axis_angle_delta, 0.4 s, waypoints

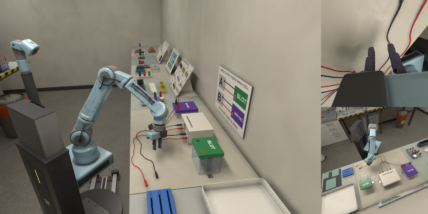R 213 -454 73, -26 -12 -96, -95 20 23, 28. Base. Camera -526 -983 749, 74 51 -44, 56 -83 -2

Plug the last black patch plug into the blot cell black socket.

position: -7.0 -4.8 -2.0; rotation: -0.44 -0.22 -0.87 25.0
base: 0.0 0.0 -0.1
